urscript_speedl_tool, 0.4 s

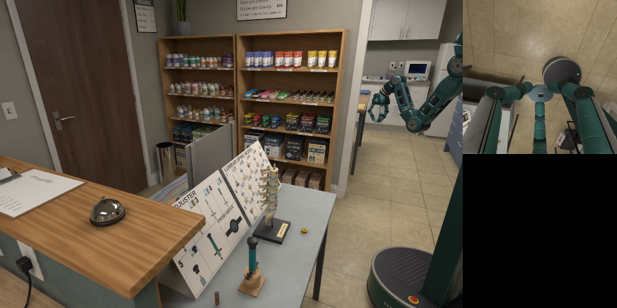R 880 452 1635, 0 100 0, 70 0 -71, 33, tips 0 -23 152, 21 12 152, -23 13 152. Base. Camera 780, -1 37 93, 100 3 0

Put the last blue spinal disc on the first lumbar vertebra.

speedl(in_tool([0.000, 0.000, 0.000, 0.00, 0.00, 0.00]), a=5)
rq_move(224)
set_thumb([0.000, 0.000, 0.000])
set_index([0.000, 0.000, 0.000])
set_middle([0.000, 0.000, 0.000])
set_base([-0.036, 0.000, -0.019])
